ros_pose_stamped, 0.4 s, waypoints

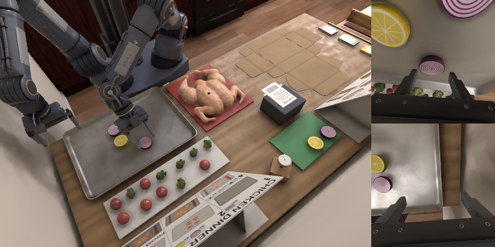R 296 -420 119, 0 0 -100, 0 -100 0, 110. L 438 -182 37, 54 10 -84, -17 99 0, 63. Base. Camera 905 -255 742, -51 28 -82, 56 83 -7
right_pose: {position: {x: 0.2960, y: -0.4204, z: 0.1191}, orientation: {x: -1.000, y: 0.000, z: 0.001, w: 0.000}}
right_gripper: {position: 0.1100}
left_pose: {position: {x: 0.4380, y: -0.1817, z: 0.0368}, orientation: {x: -0.082, y: 0.955, z: 0.026, w: 0.282}}
left_gripper: {position: 0.0633}
base: {forward: 0.0000, left: 0.0000, turn_left: 0.000}

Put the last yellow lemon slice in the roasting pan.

right_pose: {position: {x: 0.2961, y: -0.4200, z: 0.1192}, orientation: {x: -1.000, y: 0.000, z: 0.001, w: 0.000}}
left_pose: {position: {x: 0.4872, y: -0.1162, z: 0.0670}, orientation: {x: -0.092, y: 0.954, z: 0.031, w: 0.285}}
left_gripper: {position: 0.0673}
base: {forward: 0.0000, left: 0.0001, turn_left: 0.000}
